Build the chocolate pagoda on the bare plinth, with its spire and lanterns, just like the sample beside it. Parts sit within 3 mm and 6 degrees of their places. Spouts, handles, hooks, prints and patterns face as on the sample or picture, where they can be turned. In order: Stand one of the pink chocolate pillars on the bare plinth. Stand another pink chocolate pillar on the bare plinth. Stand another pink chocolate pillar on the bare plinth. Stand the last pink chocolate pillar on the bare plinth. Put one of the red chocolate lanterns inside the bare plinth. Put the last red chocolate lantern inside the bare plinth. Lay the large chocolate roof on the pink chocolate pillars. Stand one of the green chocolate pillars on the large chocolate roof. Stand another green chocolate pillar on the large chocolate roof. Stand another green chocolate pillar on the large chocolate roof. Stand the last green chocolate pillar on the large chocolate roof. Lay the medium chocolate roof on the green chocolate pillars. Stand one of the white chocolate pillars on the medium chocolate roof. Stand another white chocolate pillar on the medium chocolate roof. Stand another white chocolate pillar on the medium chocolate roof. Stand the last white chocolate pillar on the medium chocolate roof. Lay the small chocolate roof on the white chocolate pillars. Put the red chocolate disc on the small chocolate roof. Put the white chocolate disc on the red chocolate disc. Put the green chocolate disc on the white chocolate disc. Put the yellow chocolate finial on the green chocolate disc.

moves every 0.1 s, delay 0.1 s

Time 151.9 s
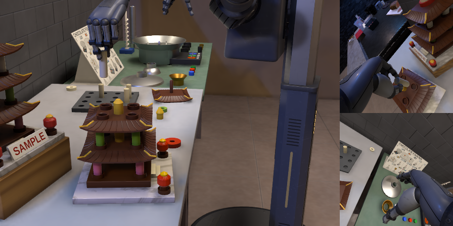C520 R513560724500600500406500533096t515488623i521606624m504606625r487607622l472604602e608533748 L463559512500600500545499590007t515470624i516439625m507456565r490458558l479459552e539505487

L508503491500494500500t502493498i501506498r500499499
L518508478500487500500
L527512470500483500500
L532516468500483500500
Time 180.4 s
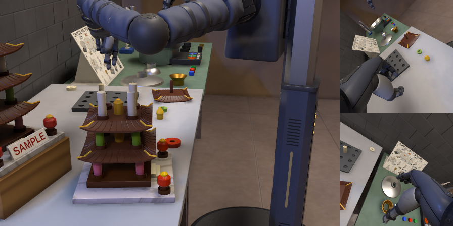C520 R513560724500600500406500533096t515488623i521606624m504606625r487607622l472604602e608533748 L456584594501600501478501402018t515476624i515429625m506457574r490460566l478461560e489546505

L486515552500502501500e471514544
L486516552e474511546
L486516552500502501500
L486517552
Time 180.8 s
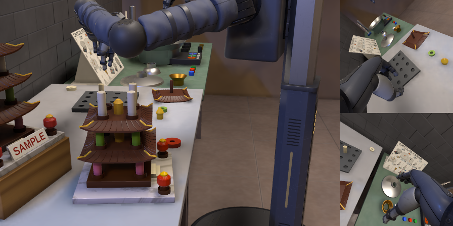C520 R513560724500600500406500533096t515488623i521606624m504606625r487607622l472604602e608533748 L450591617501600500476500403018t515476624i515429625m506457574r490460566l478461560e476552524

L486518551500502501500
L486519550
L486519550500501501500
L487521549500501501500
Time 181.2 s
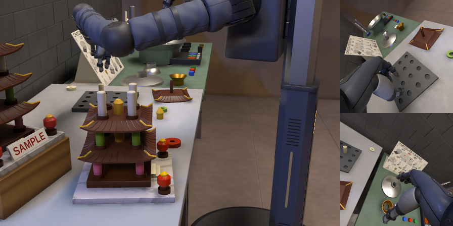C520 R513560724500600500406500533096t515488623i521606624m504606625r487607622l472604602e608533748 L444598639501600500473500404018t515476624i515429625m506457574r490460566l478461560e469557546

L488522546
L489523538501501501500
L491521529e503503536
L494518518
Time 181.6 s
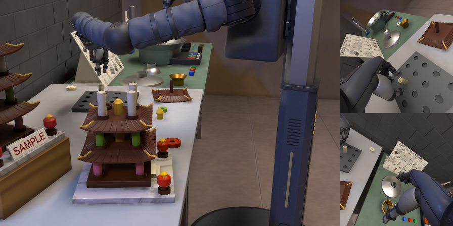C520 R513560724500600500406500533096t515488623i521606624m504606625r487607622l472604602e608533748 L439607658500600499471499404018t515476624i515429625m506457574r490460566l478461560e468560568

L496514509
L499508503
hold
hold
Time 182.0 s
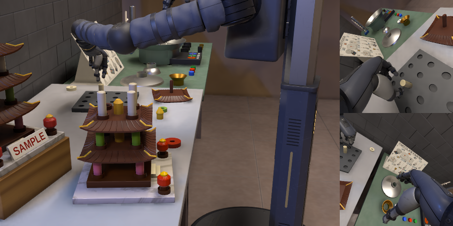C520 R513560724500600500406500533096t515488623i521606624m504606625r487607622l472604602e608533748 L437613664500600500471500404018t515476624i515429625m506457574r490460566l478461560e469561576

hold
L499505499
L498511499
L499516500
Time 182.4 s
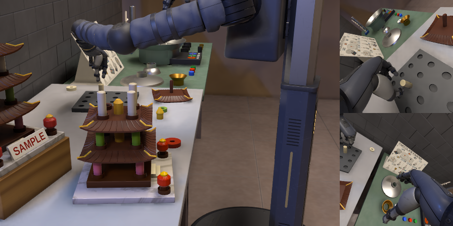C520 R513560724500600500406500533096t515488623i521606624m504606625r487607622l472604602e608533748 L437614664500600500471500404018t515476624i515429625m506457574r490460566l478461560e470561575

L499517500
L500515500
L500511500
L500505500
